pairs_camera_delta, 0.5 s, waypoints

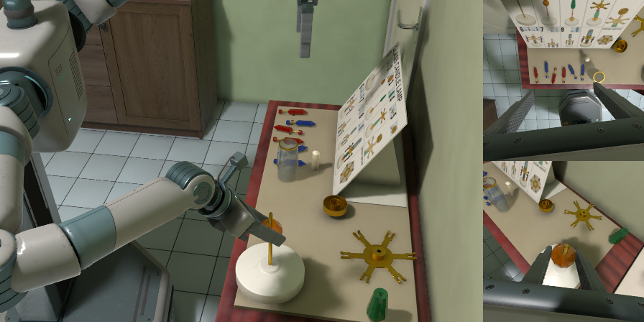R 60 143 1141, 58 39 71, 48 54 -69, 50. L 156 -308 1402, 2 78 63, -2 63 -78, 128. Camera 988, -2 -78 -63

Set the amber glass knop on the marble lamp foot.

R: position x=+1 y=+60 z=+48 rotation rx=+0.0 ry=-0.2 rz=+0.1 grip=-4 | L: position x=+0 y=+0 z=+0 rotation rx=-0.1 ry=+0.0 rz=-0.1
